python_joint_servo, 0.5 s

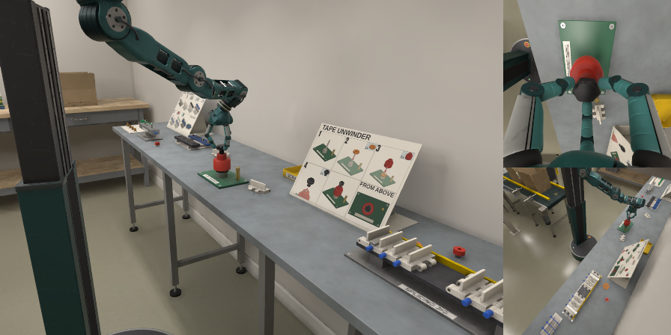R joints -36 55 30 32 -110 54, 461 347 149, 0 0 -100, 97 -24 0, 44, tips 0 -31 152, 25 14 152, -27 15 152. Torso joints 830. Base. Camera 160 -1123 517, 27 92 -30, 96 -28 0
arm.servo_j([-0.632, 0.958, 0.527, 0.554, -1.922, 0.950])
arm.gripper.move(0.044)
arm.move_thumb(0.000, -0.031, 0.152)
arm.move_index(0.025, 0.014, 0.152)
arm.move_middle(-0.027, 0.015, 0.152)
torso.move(0.830)
base.move(0.000, 0.000, 0.000)

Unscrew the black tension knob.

arm.servo_j([-0.603, 0.678, 1.095, 0.697, -1.683, 1.751])
arm.gripper.move(0.043)
arm.move_thumb(0.000, -0.031, 0.151)
arm.move_index(0.024, 0.014, 0.151)
arm.move_middle(-0.027, 0.015, 0.151)
